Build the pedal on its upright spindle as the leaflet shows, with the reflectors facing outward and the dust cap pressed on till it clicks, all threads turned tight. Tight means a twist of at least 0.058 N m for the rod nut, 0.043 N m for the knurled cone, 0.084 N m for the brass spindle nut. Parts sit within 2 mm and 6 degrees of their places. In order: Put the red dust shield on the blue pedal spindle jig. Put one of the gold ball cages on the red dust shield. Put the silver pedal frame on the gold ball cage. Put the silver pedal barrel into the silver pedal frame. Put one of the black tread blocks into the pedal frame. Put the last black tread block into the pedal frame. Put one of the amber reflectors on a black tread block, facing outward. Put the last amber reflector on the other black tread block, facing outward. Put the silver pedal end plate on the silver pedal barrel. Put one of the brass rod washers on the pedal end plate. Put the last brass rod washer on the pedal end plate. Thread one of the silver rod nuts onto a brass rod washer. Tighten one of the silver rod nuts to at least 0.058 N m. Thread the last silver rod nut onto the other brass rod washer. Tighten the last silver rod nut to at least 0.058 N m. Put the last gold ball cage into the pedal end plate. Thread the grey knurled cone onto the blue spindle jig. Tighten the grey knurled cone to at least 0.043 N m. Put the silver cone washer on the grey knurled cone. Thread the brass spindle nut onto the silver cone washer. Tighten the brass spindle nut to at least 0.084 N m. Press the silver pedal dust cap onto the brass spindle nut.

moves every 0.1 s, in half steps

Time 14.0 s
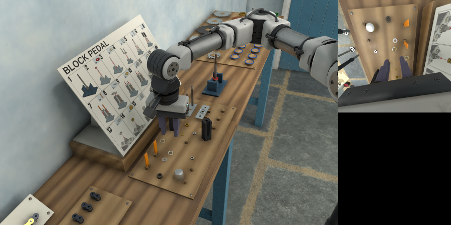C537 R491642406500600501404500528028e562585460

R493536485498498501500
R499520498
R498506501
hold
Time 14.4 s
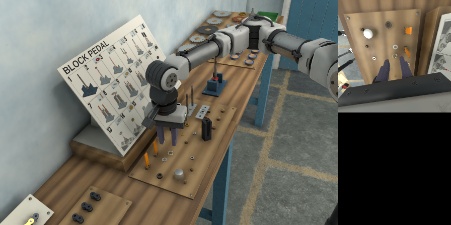C537 R490647404500600500404500527028e560588459

hold
hold
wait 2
R503510500
R504524502
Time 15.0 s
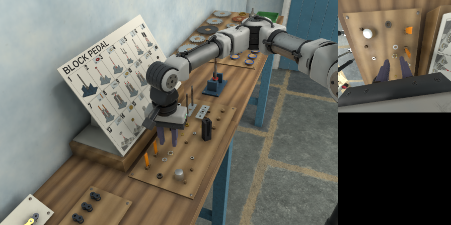C537 R490649404500600500404500527028e561588459

R503540500
R500548500e502518499
R500540500
R500528500
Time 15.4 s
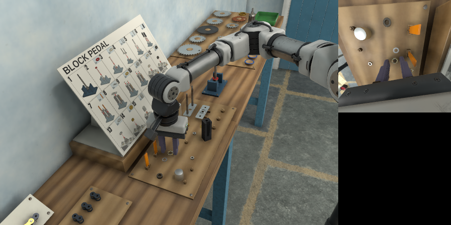C537 R490658404500600500404500527028e561592459

R500518500
R500510500
hold
R500502500
R500502500499500498497
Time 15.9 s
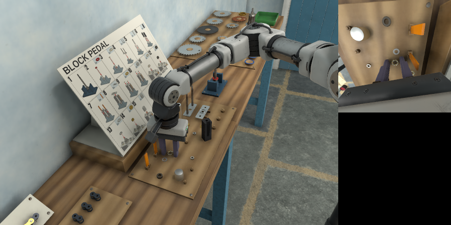C537 R490659404500600500404500527028e561594459

hold
hold
hold
R500502500500500500497
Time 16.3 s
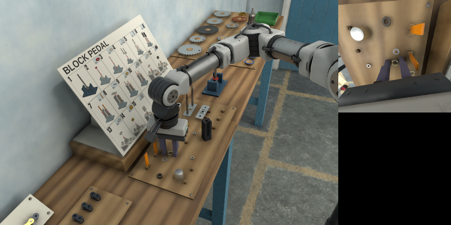C537 R490659404500600500404500527025e561594459

hold
R500502500500500500497
hold
R500502500500500500497
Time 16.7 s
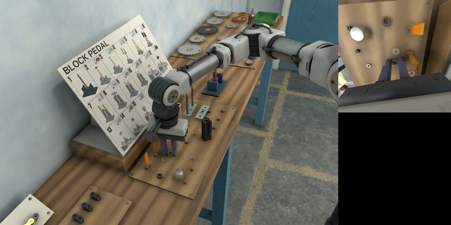C537 R490659404500600500404500527020e561594459

hold
R500502500500500500497
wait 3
R501484502
R503464503
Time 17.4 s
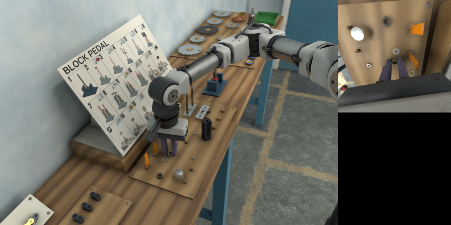C537 R490659404500600500404500527018e561594459

R505436509500502500500
R511418520500504500500e516452510
R519414536500504500500
R525420554500504500500
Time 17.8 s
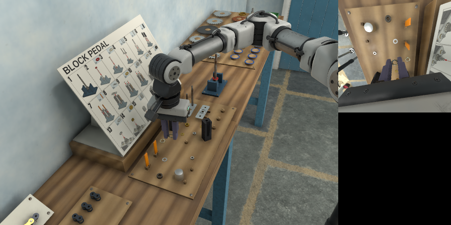C537 R493642408500600500404500529018e566585461

R534430568500506500500
R539442577
R542454584499504498500e574476515
R545462587499504498500
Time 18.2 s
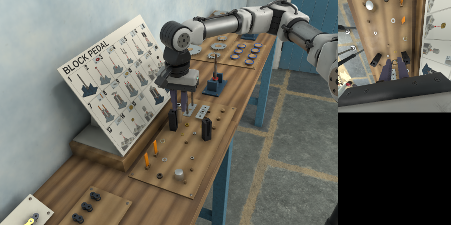C537 R501629425500600499405500532018e581579465

R546468589502504499500
R545476592502504499500
R545480592500506500500e570492500
R545482592500506500500e567488497
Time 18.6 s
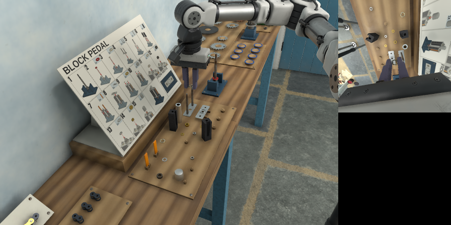C537 R509624442500600499406500535018e597578466

R547484593
R548486592502504499500
R548486592502504499500e551494493
R547486593500504500500e545492492
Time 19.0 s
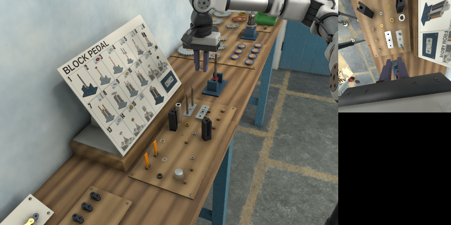C537 R520620462500600500408500538018e610577465

R547486593500504500500e541476490
R545486592502506499500e537460488
R546488589e528470490
R542490581500504500500
